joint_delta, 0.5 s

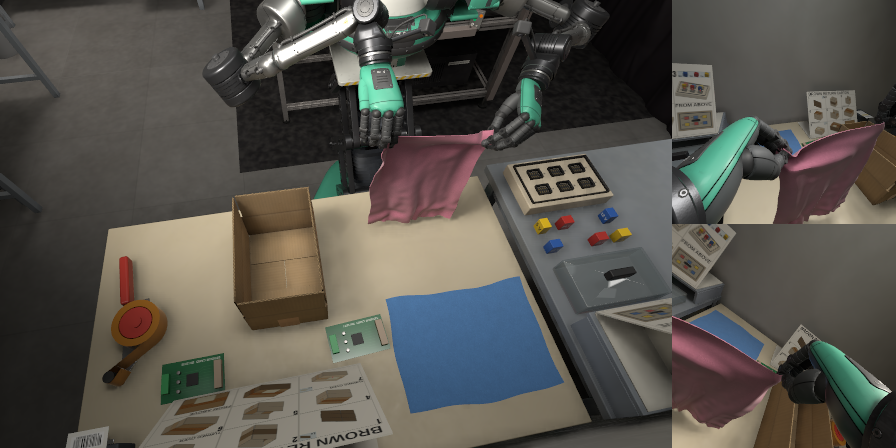R joints 78 45 -51 126 49 -102 62, 472 -121 1165, 19 0 -98, 98 0 19, 0, tips 14 58 117, 22 55 126, 4 52 124, -12 49 122, -28 51 110. L joints 48 67 -37 130 63 -47 72, 473 98 1132, 14 -70 -70, -98 -1 -19, 0, tips 15 -55 119, 21 -60 127, 3 -55 126, -13 -49 122, -27 -51 109. Torso joints 298. Base. Camera 964 -307 1711, -50 9 -86, 17 99 0

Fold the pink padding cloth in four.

R481504469468482543490500t505517488i497478489m501492495r500500500l500501500 L489469475454492512469500t505479486i499527488m501511494r500500500l500500500 T499 B500500500
